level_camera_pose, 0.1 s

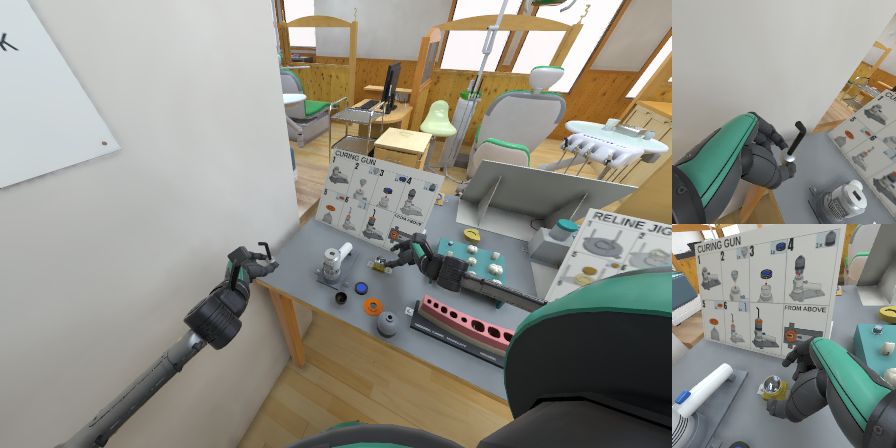R 175 533 464, -63 71 32, 45 0 89, 35, tips 15 13 125, 15 81 126, 6 43 74, -10 40 66, -22 39 60. L -163 433 359, 50 57 65, 79 1 -62, 9, tips 15 -31 124, 15 -65 125, 7 -45 65, -10 -42 58, -22 -41 53. Base. Head -20 40. Camera 612, 0 65 76, 100 0 0
R544633366437571532545500589035t500500500i500500500m500500500r500500500l500500500 L459608340550557565579501438009t500500500i500500500m500500500r500500500l500500500 B500500500 E500500

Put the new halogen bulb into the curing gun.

R543634367437571532545500589035 L459608340550557565579501438000t500494499i501506499
